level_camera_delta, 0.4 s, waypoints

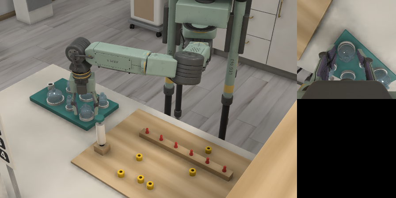R -228 827 1091, 0 100 0, -100 0 -6, 60. Camera 883, 0 58 81, 100 0 0

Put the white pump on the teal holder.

R502456497500500500500
